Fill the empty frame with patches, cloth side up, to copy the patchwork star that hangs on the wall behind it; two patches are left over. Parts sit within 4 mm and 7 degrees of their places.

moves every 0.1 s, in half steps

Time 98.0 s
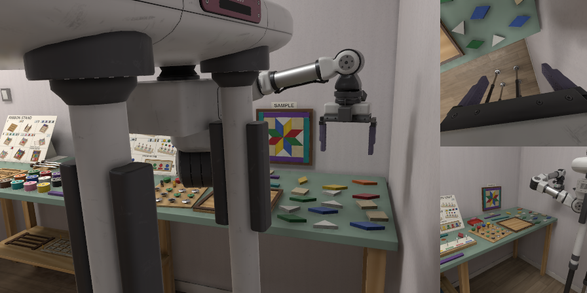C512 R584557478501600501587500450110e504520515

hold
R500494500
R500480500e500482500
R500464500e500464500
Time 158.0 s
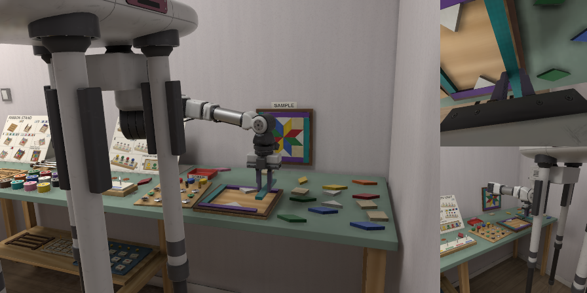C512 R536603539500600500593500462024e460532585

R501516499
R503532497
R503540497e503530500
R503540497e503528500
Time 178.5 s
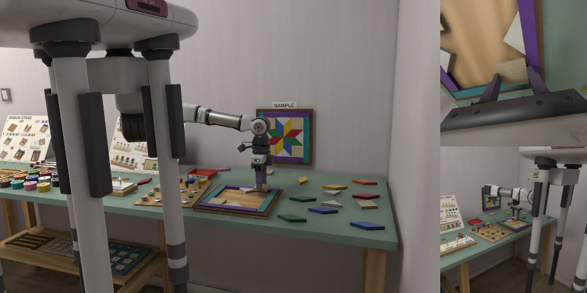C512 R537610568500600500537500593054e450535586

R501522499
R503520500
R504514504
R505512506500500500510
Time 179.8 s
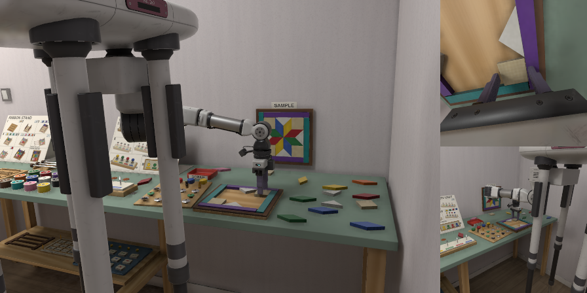C512 R538613568500600500537500593052e451537586

R517454501500494500500
R537446498500492500500
R567458498500490500500
R592478499500488500500
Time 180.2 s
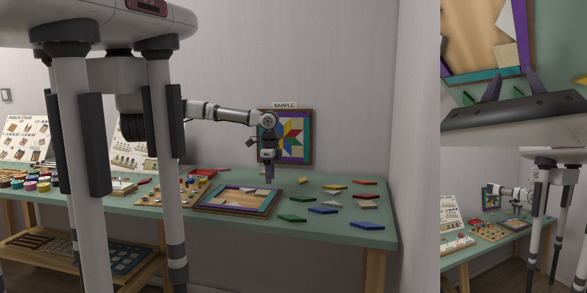C512 R548604568500600500531500595050e458533585

R606494496500486500500
R609498497500486500500
R608500498500488500500
R608502498501488501500
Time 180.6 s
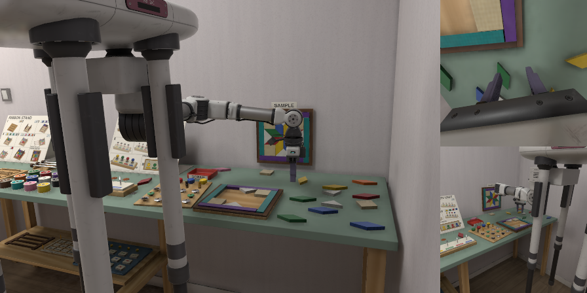C512 R570603568500600499522501597050e478534580

R608504498503488500500
R608504498501486499500
R606506499501486499500
R602512498501488499500
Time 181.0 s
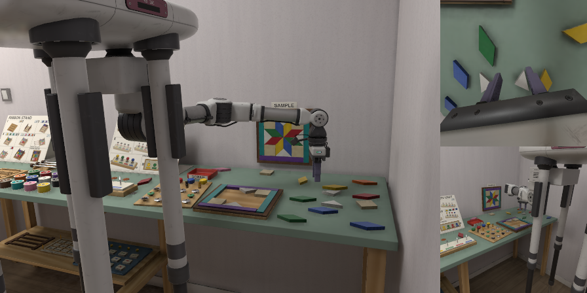C512 R589603567499600499514501599050e500536568

R586520499501492499500
R568526499
R542530501
R523530501
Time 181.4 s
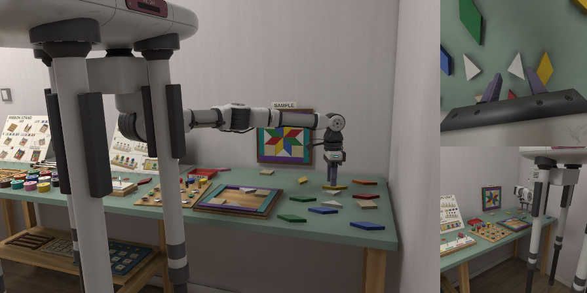C512 R604608567500600499510501599050e515540553

R508518503
R504508502
hold
hold
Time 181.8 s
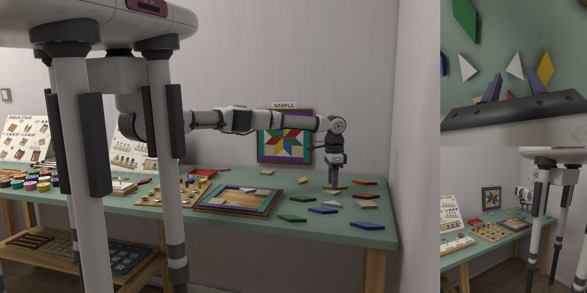C512 R605610567500600500510500599050e516542551

R500516500
R500532500500498500500
R501538499
R500528500
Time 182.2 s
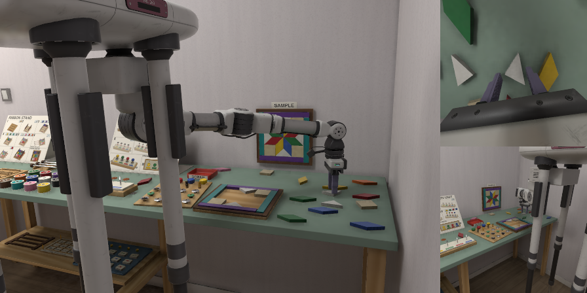C512 R605616567500600500510500600050e517544549

R500516500
hold
hold
R500500500500500500486
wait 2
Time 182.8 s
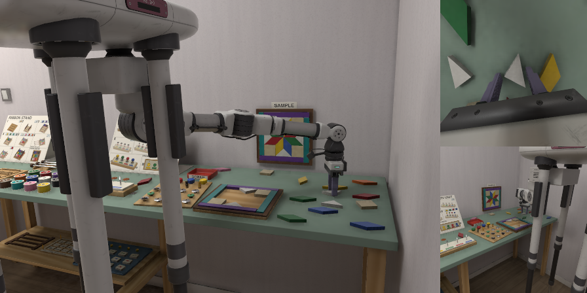C512 R605617567500600500510500600049e517545549

hold
hold
hold
R500500500500500500495
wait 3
R500486500
R500468500500504500500
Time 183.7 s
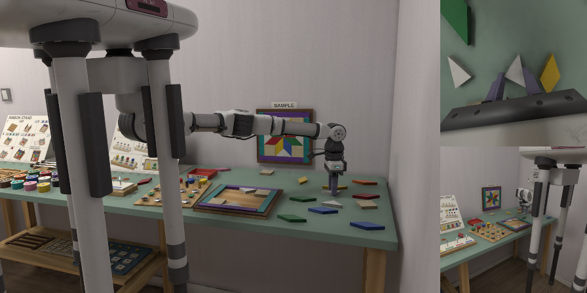C512 R605617567500600500510500600037e517545549

R494444500500524500500
R483434497500546500500
R458442493500560500500
R433464486499562501500
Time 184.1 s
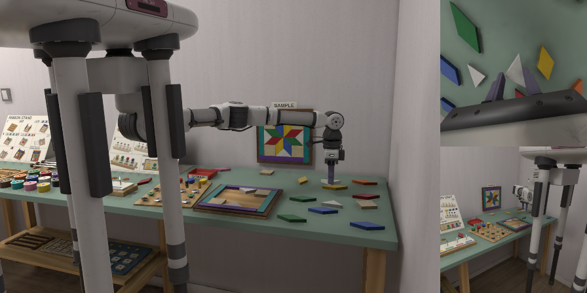C512 R601605566500600501536499593037e511538557

R417482485497562500500
R414490482497562500500
R414496482499562501500
R414498482499560501500e425498548
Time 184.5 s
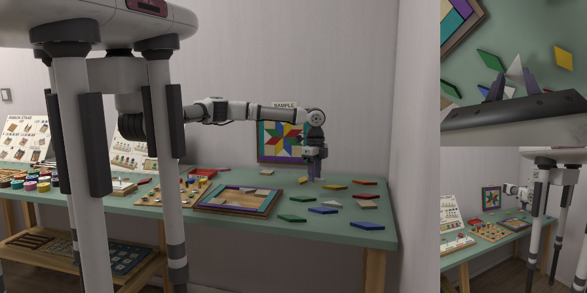C512 R584602563501600501572499569037e494535571

R414500482499560501500e425502543
R414500482497562500500
R414500482499562501500
R414502482499562501500
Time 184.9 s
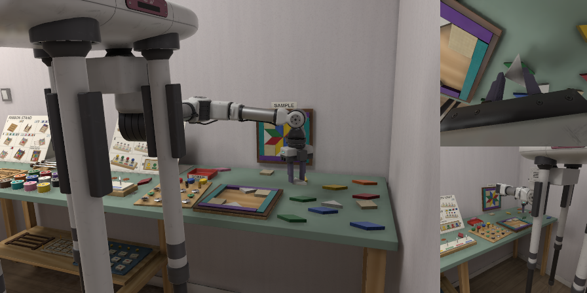C512 R566602559500600500595499532037e479534580

R416500483499562501500
R416500483497560500500
R416502483500560500500
R416506483500560500500
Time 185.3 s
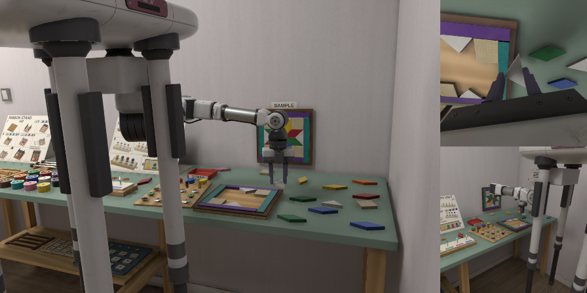C512 R549603555500600500599500489037e464533584

R420512485500548500500
R428518485499534501500
R448524488499518501500
R471526492
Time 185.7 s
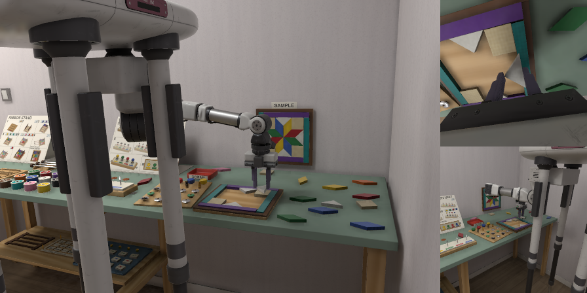C512 R534606552500600500593500463037e452533586

R487518495
hold
hold
R501500501
R501502501
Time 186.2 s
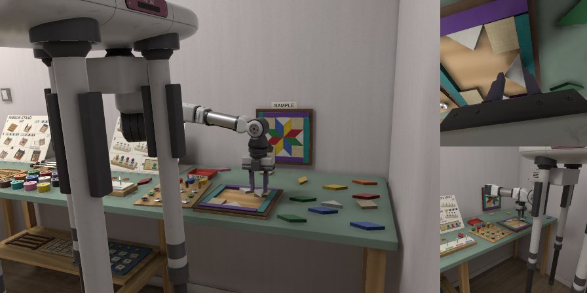C512 R533608552500600500593500463037e451534586

R500514500
R500524500
R501526499
R501520499
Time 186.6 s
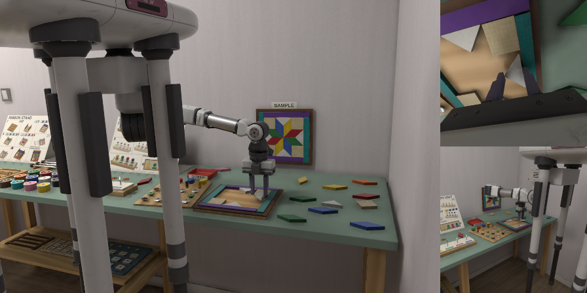C512 R533612552500600500593500463037e452536586

R503514500
R504510502500500500510
R503506500500500500506
hold
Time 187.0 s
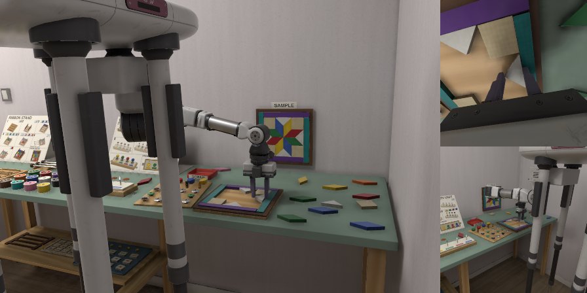C512 R534614552500600500593500463037e452537586

hold
R500500500
hold
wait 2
R500490500
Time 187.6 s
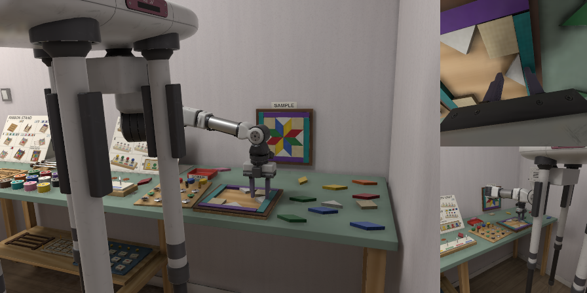C512 R534614552500600500593500463043e452537586

R500476500500500500507
R500454500
R500442500
R500446500e494478500
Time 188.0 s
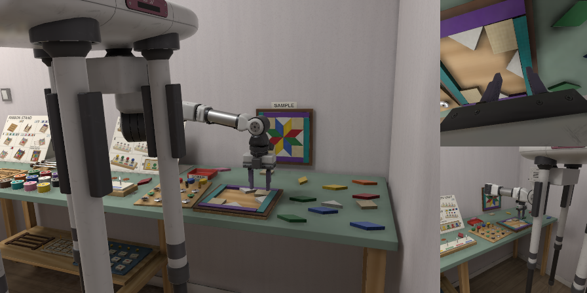C512 R534605552500600500593500463050e452533586

R501464501e497490500
R501482501
hold
hold
hold
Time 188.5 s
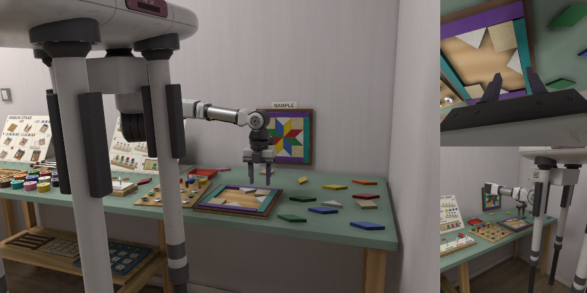C512 R534601552500600500593500463050e451532586

B502495500
B504486500
B506476501
B507469501
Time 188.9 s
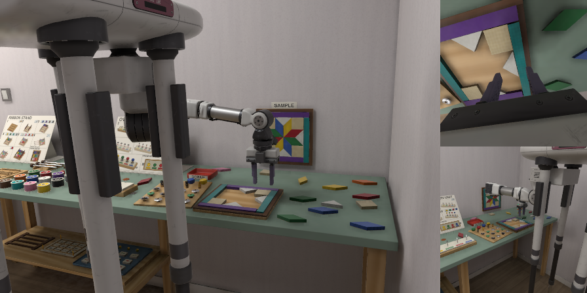C512 R538601551500600500593500463050e456532586

B508465501
B509464500
B508467500
B506474500
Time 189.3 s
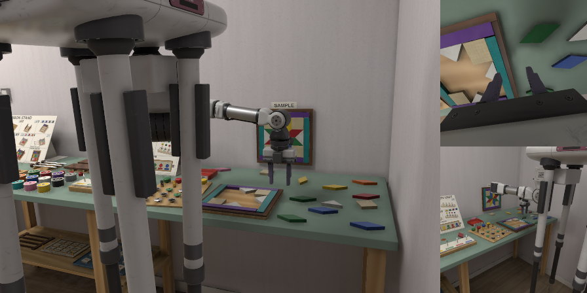C512 R551601550500600500593500463050e470532583

B504483501
hold
hold
hold
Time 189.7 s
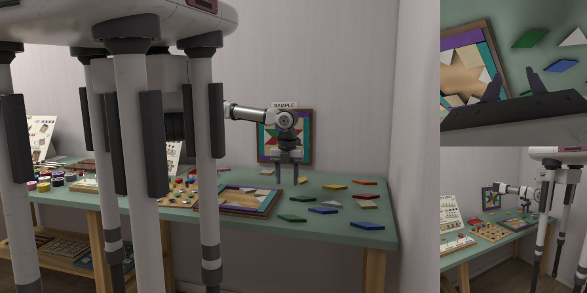C512 R557602549500600500593500464050e475532583

hold
hold
hold
hold
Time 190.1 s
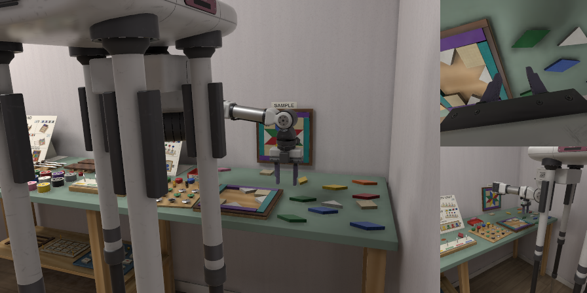C512 R557601549500600500593500464050e474532583

R513500502500476500500
R527500502500448500500
R541502503500426500500
R547502503501416501500
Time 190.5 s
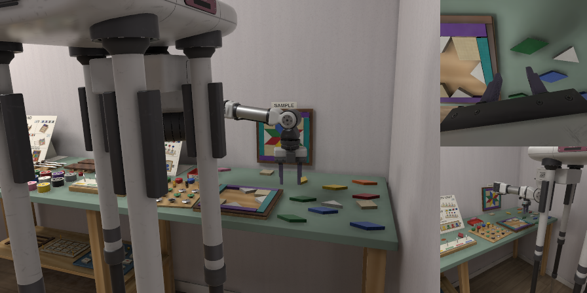C512 R561601549500600500599500486050e479532582

R548502505501410501500
R548502505500408500500
R548502505500408500500
R547500503500408500500
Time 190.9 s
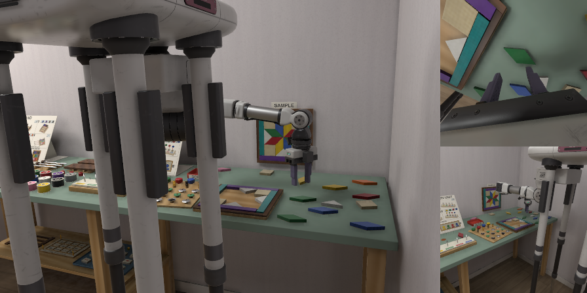C512 R571602550500600500588500548050e488532581

R547500503501408501500
R548502505501408501500e541510489
R549502503501408499500
R549502503501408499500
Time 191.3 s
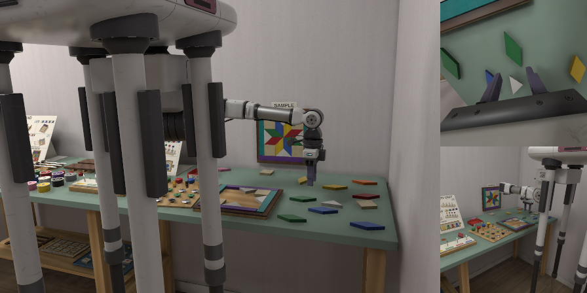C512 R582602551500600500533501594050e496534579

R548502505503408500500
R548502505501408501500
R548502505500408500500
R548500505500408500500
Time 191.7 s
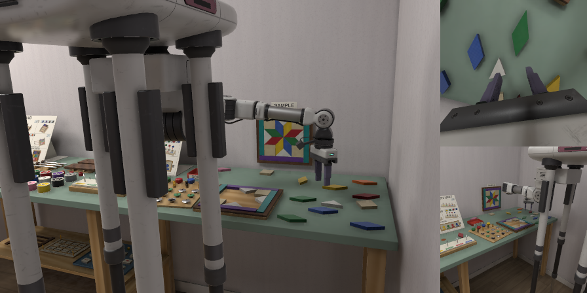C512 R592602552500600500469500595050e505534575

R548502505503408500500
R548502505503410500500
R548502505501410499500
R548500505500408500500
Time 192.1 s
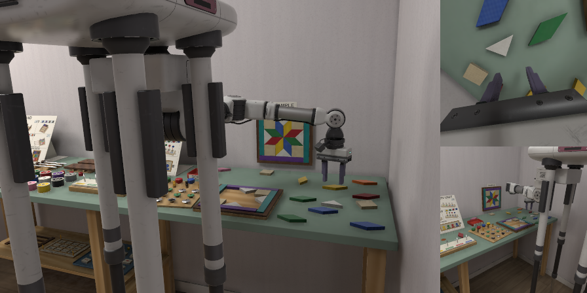C512 R602602553500600500418500557050e514535571

R548502505501408501500
R548502505501408501500
R548502505503408500500
R548502505501408499500
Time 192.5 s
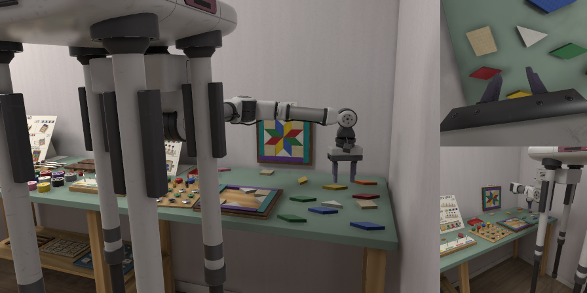C512 R610603554499600500400499504050e523535565

R549504503501408499500
R548506505500408500500
R548508505501408501500
R548510505501412501500
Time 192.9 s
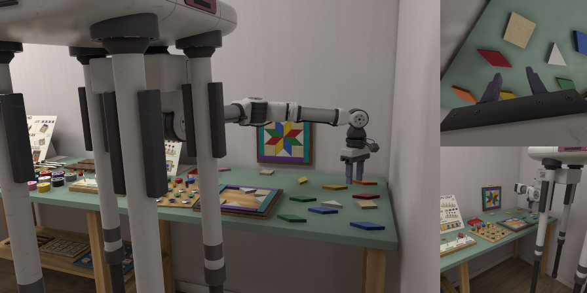C512 R621604555500600499424499436050e532536557

R551514505503432500500
R551520505501456499500
R538528503501478499500
R523530501
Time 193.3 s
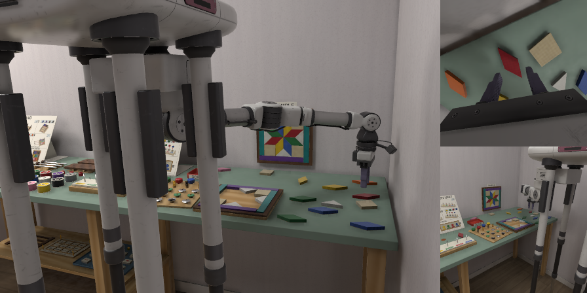C512 R631607556500600500451500413050e542540545

R510520502
hold
hold
hold
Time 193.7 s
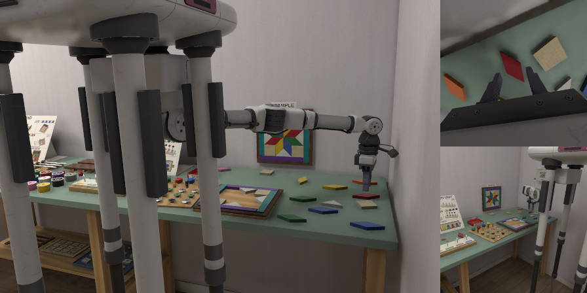C512 R632610556500600500451500413050e543541543

R501518501
R500534503
R500538500
R500526500500500500500
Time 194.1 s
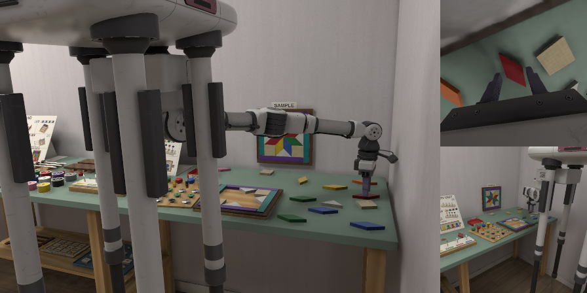C512 R632616556500600500451500413050e544544541

R499516499
R500506500
hold
R500498500500500500486
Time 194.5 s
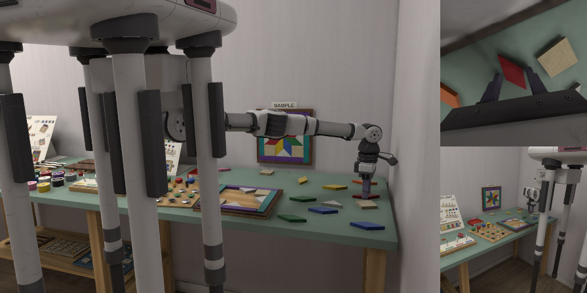C512 R632617556500600500451500413050e544545540

R500500500
hold
hold
hold
R500500500500500500495
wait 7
R500486500
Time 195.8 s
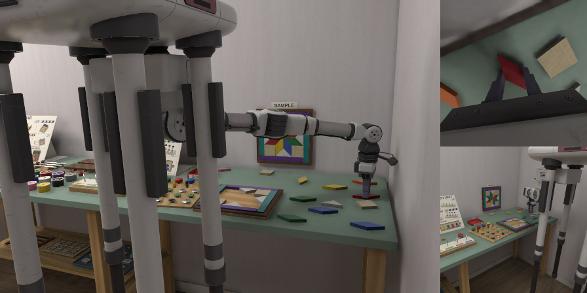C512 R632617556500600500451500413037e544545540

R499468499500506500500
R489442500500534500500
R472428499499564501500
R440438503497580500500
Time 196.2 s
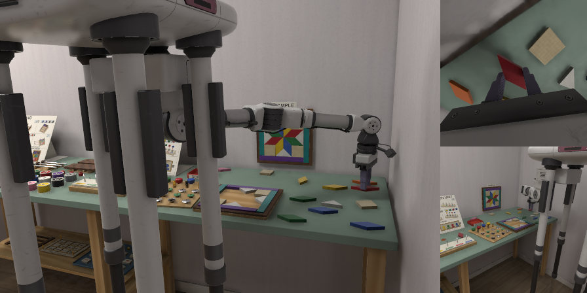C512 R630607556500600500433500426037e540539547

R411464504497586500500e411478601
R392486505497588500500
R389494504497590500500
R388496503497592500500
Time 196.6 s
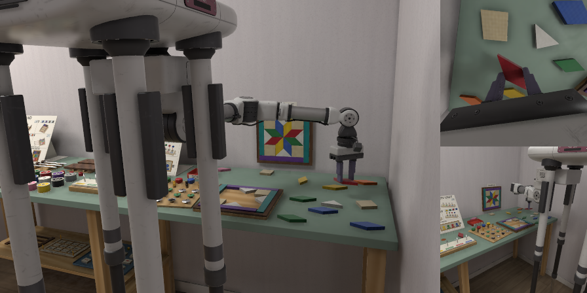C512 R610602557500600500402500478037e521535566

R388498503499592501500
R388500503499592501500
R388500503499592501500
R388500503497592500500
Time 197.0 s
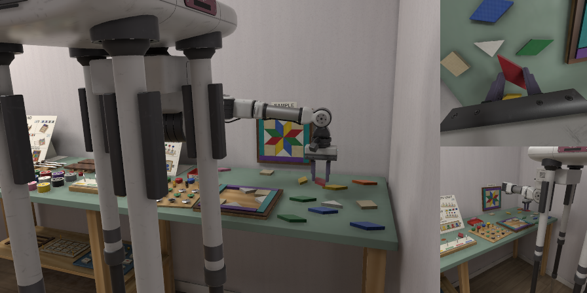C512 R587602557500600501409500542037e500533577

R389500504497592500500
R389500504497590500500
R389500504500590500500
R388500503500592500500
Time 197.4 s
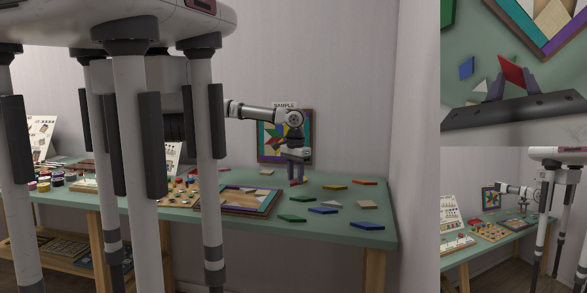C512 R564602558500600500453500588037e478531582

R389500504499592501500e389496504
R389502504499592501500e388500497
R392506505497588500500
R404512502497570500500
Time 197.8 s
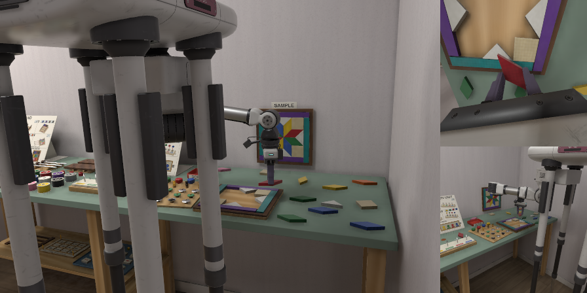C512 R541602559500600500515500599037e455531582

R419518501500548500500
R445524502500526500500
R466528502
R484520501
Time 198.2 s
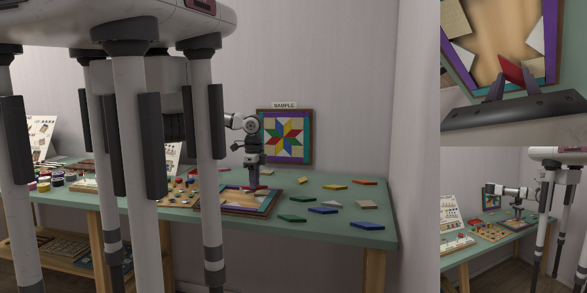C512 R529607559500600500537500593037e442531579

hold
hold
hold
R500514500
R499528499
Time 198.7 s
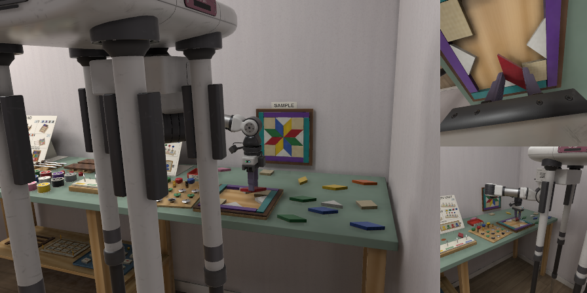C512 R528609559500600500537500593037e442532579

R499530499
R499520499
R504514499
R508510500500500500510
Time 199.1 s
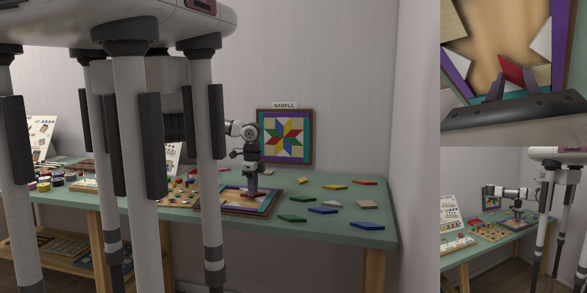C512 R528614559500600500537500593037e443535579

R508506500500500500505
R503502500
hold
hold
